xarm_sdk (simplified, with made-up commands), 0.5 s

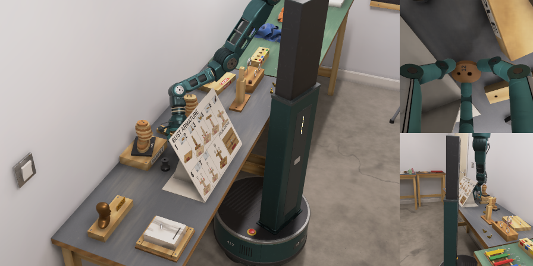R 133 500 41, 0 1 -100, 77 -64 0, 36, tips 0 -27 151, 23 13 151, -22 13 151. Base. Camera -1177 1752 1409, 56 -59 -58, -73 -69 0
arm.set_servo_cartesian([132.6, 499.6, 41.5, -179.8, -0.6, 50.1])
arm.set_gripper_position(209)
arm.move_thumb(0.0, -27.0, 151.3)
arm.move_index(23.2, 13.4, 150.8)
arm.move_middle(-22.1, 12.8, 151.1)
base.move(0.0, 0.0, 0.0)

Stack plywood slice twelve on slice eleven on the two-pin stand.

arm.set_servo_cartesian([132.7, 499.7, 49.2, -179.9, -0.4, 50.0])
arm.set_gripper_position(126)
arm.move_thumb(0.0, -19.0, 148.6)
arm.move_index(13.2, 7.4, 146.8)
arm.move_middle(-11.3, 6.9, 146.2)
